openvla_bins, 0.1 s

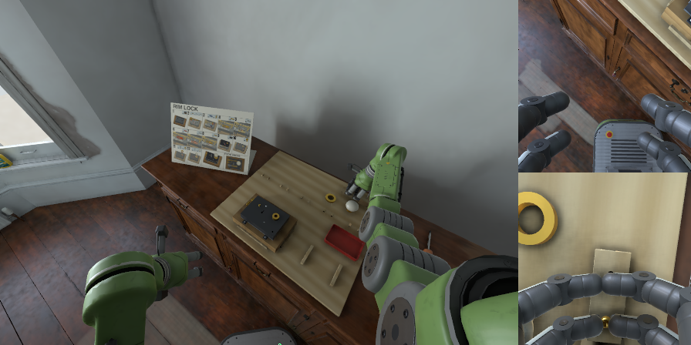R 408 89 883, -19 58 79, 52 -63 58, 0, tips 18 -8 130, 18 5 130, -18 10 131, -18 -9 131. L -202 238 514, -5 31 95, 99 -8 8, 58, tips 18 37 147, 18 -37 147, -18 -37 147, -18 37 147. Base. Camera 1689, 0 -68 -73

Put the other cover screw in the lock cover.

128 125 125 128 128 128 0 128 128 128 128 128 128 128 128 128 128 128 128 128 128 128 128 128 128 117 128 128 128 128 128 128 128 128 128 128 128 128 128 128 128
